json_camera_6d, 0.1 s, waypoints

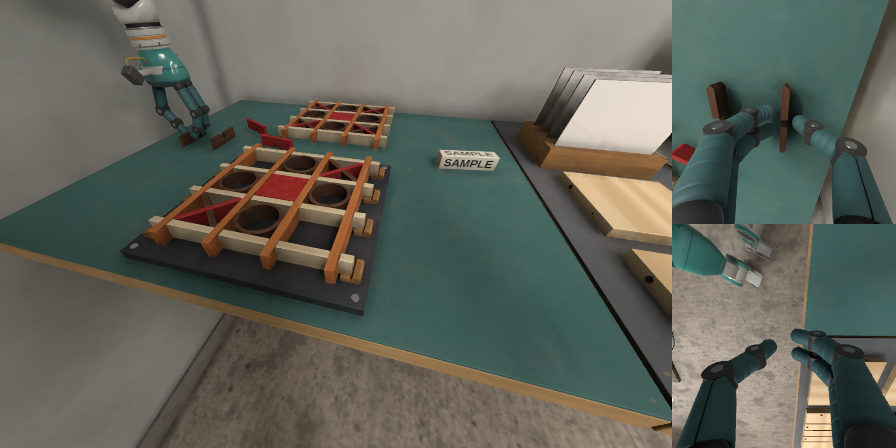R 212 90 82, 0 74 67, 19 -66 73, 15, tips 0 -17 145, 12 15 147, -12 16 146. L -324 -210 529, 4 74 67, -97 -12 20, 17, tips 0 18 146, 12 -16 146, -12 -17 147. Base. Head 42 42. Camera 1041, 0 -74 -67
{"right": {"position": [0.212, 0.090, 0.082], "rotation": [-0.981, -0.133, 0.140, 0.193, -0.658, 0.728], "gripper": 0.015, "thumb": [0.000, -0.017, 0.145], "index": [0.012, 0.015, 0.147], "middle": [-0.012, 0.016, 0.146]}, "left": {"position": [-0.324, -0.210, 0.529], "rotation": [-0.227, 0.658, -0.718, -0.973, -0.122, 0.197], "gripper": 0.017, "thumb": [0.000, 0.018, 0.146], "index": [0.012, -0.016, 0.146], "middle": [-0.012, -0.017, 0.147]}, "base": [0.000, 0.000, 0.000], "head": [0.735, 0.731]}

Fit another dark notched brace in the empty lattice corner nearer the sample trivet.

{"right": {"position": [0.213, 0.090, 0.082], "rotation": [-0.981, -0.135, 0.141, 0.195, -0.662, 0.723], "gripper": 0.016, "thumb": [0.000, -0.017, 0.145], "index": [0.012, 0.015, 0.147], "middle": [-0.012, 0.016, 0.147]}, "left": {"position": [-0.324, -0.211, 0.529], "rotation": [-0.228, 0.656, -0.720, -0.973, -0.128, 0.191], "gripper": 0.013, "thumb": [0.000, 0.014, 0.146], "index": [0.012, -0.013, 0.146], "middle": [-0.012, -0.013, 0.147]}, "base": [0.000, 0.000, 0.000], "head": [0.733, 0.730]}
